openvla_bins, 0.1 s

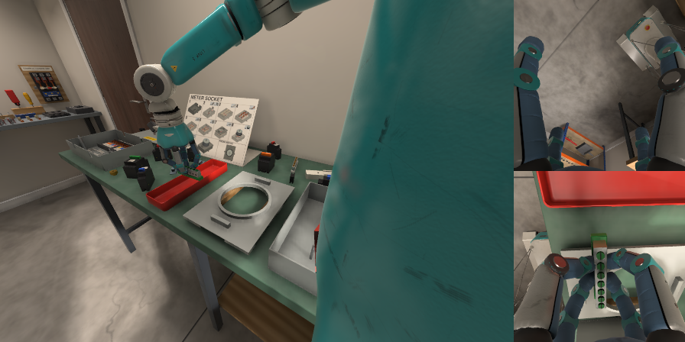R -200 -8 479, 5 83 55, 97 -17 17, 13, tips 0 -11 121, 15 0 122, 0 15 122, -13 0 122. L -470 -35 -101, 0 87 50, 50 -43 75, 126, tips 0 73 123, 73 0 123, 0 -73 123, -73 0 123. Base. Head -60 30. Camera 366, 0 -87 -50

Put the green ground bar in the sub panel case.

128 128 128 128 128 128 0 128 128 128 128 128 128 128 128 128 128 128 128 128 128 128 128 128 128 255 128 128 128 128 128 128 128 128 128 128 128 128 148 128 128 128 128
